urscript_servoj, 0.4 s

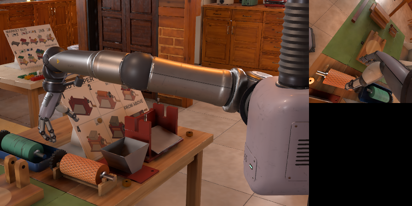R joints 103 -3 -72 51 -104 84 99, 564 -348 222, -40 -29 -87, 71 50 -49, 76, tips 13 -6 104, 18 81 107, 4 85 105, -11 85 102. Torso joints 766. Base. Camera 351 727 656, -4 -95 -32, -100 4 1
servoj([1.8046, -0.0585, -1.2633, 0.8882, -1.8085, 1.4737, 1.7341])
rq_move(14)
set_thumb([0.013, -0.006, 0.104])
set_index([0.018, 0.081, 0.107])
set_middle([0.004, 0.085, 0.105])
set_ring([-0.011, 0.085, 0.102])
set_torso([0.766])
set_base([0.000, 0.000, 0.0000])

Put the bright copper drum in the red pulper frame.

servoj([1.7553, 0.0130, -1.1986, 0.9193, -1.7513, 1.4109, 1.4785])
rq_move(13)
set_thumb([0.013, -0.005, 0.105])
set_index([0.018, 0.085, 0.105])
set_middle([0.004, 0.085, 0.106])
set_base([0.000, 0.000, -0.0001])
